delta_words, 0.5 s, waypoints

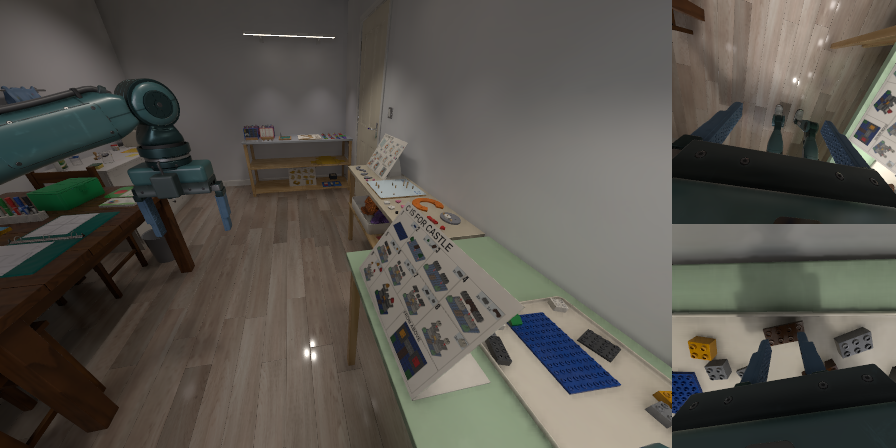R 743 517 86, 1 100 0, 38 0 -93, 37. L -274 223 371, 0 100 0, 98 0 19, 110. Base. Camera 568, 0 51 86, 100 0 0

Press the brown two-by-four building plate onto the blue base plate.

R right 0 tipaway 0 open 34 L right 0 B500500500
